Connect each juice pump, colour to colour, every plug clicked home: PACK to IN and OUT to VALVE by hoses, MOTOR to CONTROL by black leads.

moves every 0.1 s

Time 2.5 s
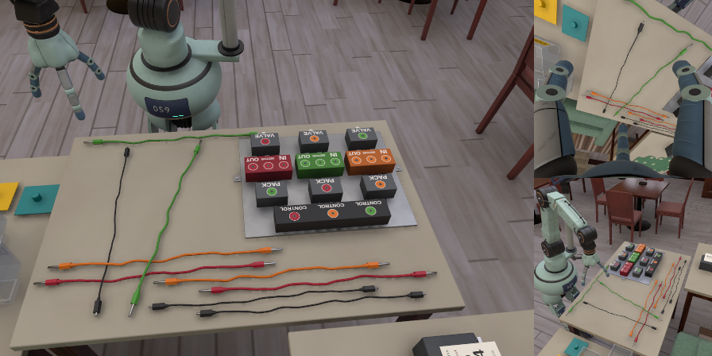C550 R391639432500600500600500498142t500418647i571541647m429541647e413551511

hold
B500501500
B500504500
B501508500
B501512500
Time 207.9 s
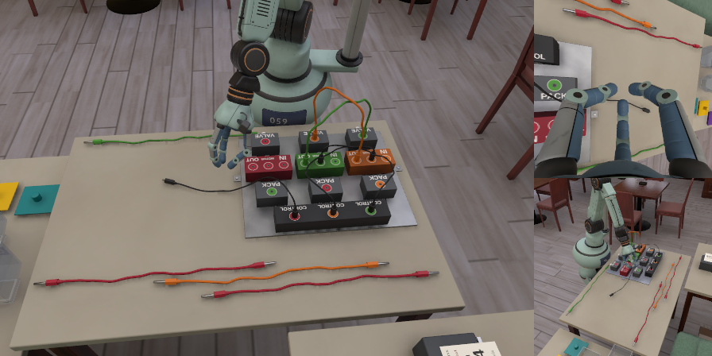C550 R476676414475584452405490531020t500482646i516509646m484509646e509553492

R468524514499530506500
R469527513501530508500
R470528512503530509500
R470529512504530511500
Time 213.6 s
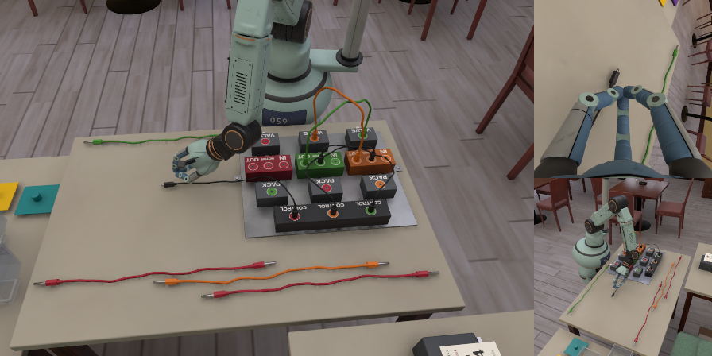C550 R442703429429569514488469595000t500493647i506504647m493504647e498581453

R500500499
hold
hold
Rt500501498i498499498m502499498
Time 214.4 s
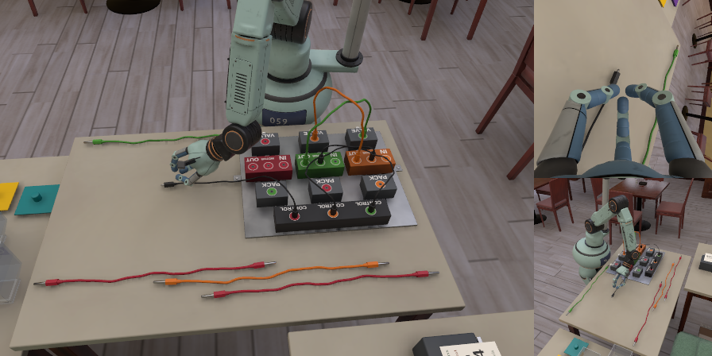C550 R442703429429569513489470595011t500486646i511507646m489506646e498581453

hold
Rm499501500
hold
hold
R500501502501493501500
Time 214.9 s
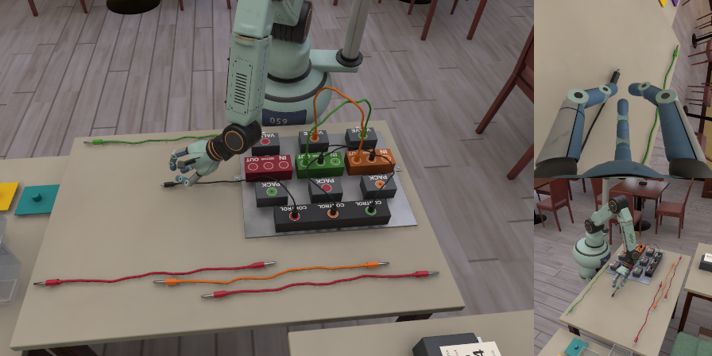C550 R442703429428569513487469594019t500482647i515509647m485509647e498581453

R501503503502487502500
R501505503503483503500
R501505503504482503500
R501505503503482502500
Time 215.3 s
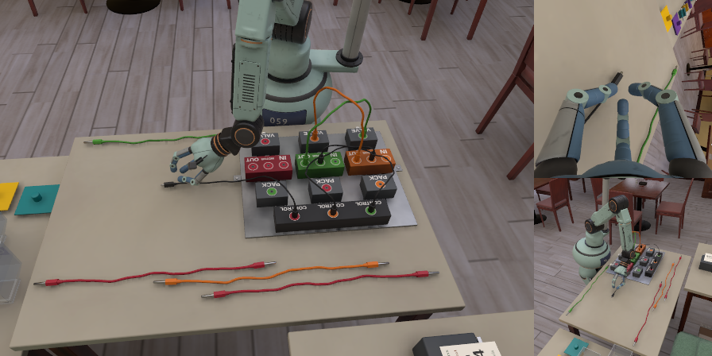C550 R442705430424565497466464587019t500482647i515509647m485509647e498581453

R501505503502485502500
R501505502502491501500
R500505501
R500505500
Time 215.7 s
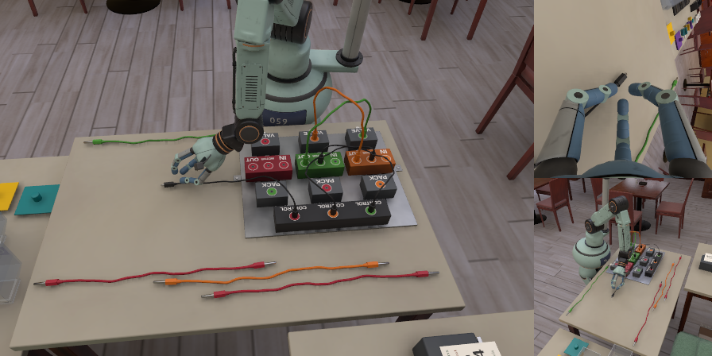C550 R442707430424565490456462581019t500482647i515509647m485509647e497582453

R500504500
hold
hold
hold
R495506499
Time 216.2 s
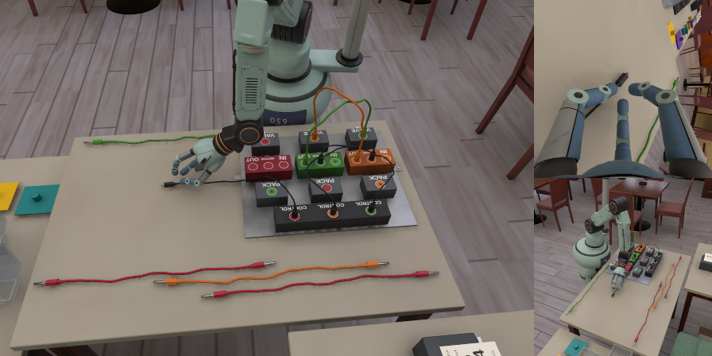C550 R442708430424564490457462582019t500482647i515509647m485509647e497583452

R491512499
R492514500
R495512500
R498510500
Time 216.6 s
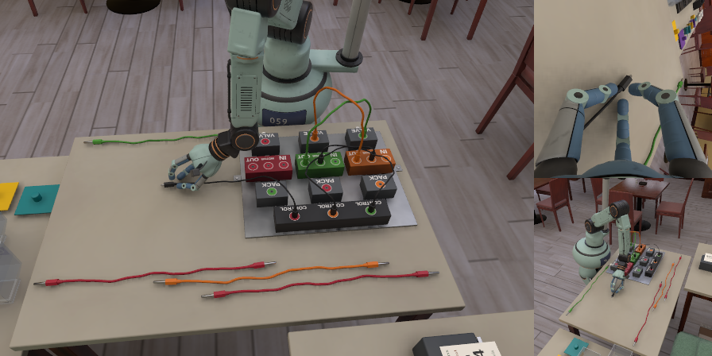C550 R439713430424564490457462582019t500482647i515509647m485509647e494587449

R500507500
R500504500
R500503501500499500500
R500502501t500498501
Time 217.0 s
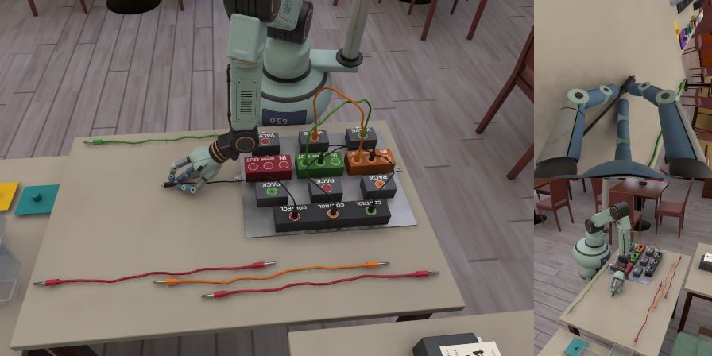C550 R439714430424564490457462582018t500484646i515509647m485509646e494589448

Rt500497501
Rt500503501i496497500m503497500
R500503501
R501504502t500503501i496497500m504497500
